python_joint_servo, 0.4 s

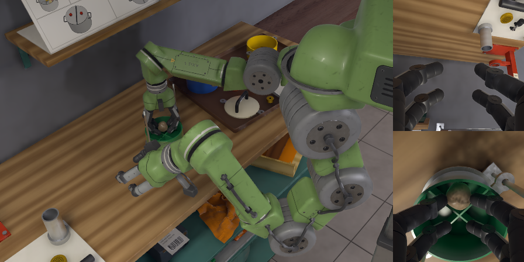R joints -18 41 16 40 139 120 -69, 632 -16 56, 0 0 -100, -69 -72 0, 25, tips 18 -19 147, 18 21 147, -18 17 146, -18 -17 146. L joints 39 -20 38 137 154 142 18, 421 322 276, 75 1 -67, -2 100 0, 35, tips 18 26 147, 18 -26 146, -18 -26 146, -18 26 146. Torso joints 743. Base. Camera -103 784 997, 45 -59 -67, -83 -56 -6
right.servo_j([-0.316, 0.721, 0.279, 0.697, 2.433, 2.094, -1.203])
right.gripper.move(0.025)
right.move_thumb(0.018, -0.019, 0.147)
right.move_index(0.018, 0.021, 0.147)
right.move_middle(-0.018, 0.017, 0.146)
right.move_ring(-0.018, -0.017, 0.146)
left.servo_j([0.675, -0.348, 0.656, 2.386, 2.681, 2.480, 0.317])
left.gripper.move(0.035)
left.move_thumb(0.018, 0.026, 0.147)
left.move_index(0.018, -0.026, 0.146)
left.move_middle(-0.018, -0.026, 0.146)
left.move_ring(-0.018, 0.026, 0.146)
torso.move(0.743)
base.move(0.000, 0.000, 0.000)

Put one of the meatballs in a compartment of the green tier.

right.gripper.move(0.028)
right.move_thumb(0.018, -0.022, 0.147)
right.move_index(0.018, 0.024, 0.147)
right.move_middle(-0.018, 0.019, 0.146)
right.move_ring(-0.018, -0.019, 0.146)
left.gripper.move(0.036)
left.move_index(0.018, -0.026, 0.147)
left.move_middle(-0.018, -0.026, 0.147)
left.move_ring(-0.018, 0.026, 0.147)
